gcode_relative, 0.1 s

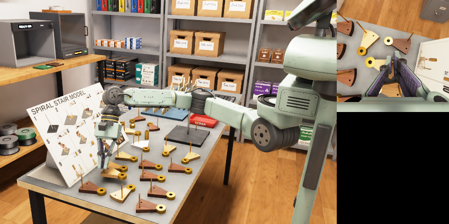R 745 208 69, -19 46 -87, 93 38 0, 3. Base. Camera 121 905 604, 44 -83 -34, -87 -49 4

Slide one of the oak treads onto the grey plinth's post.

G91 G1 X-3.4 Y-15.5 Z15.9 A0.0 B-0.1 C-3.6 S0.0
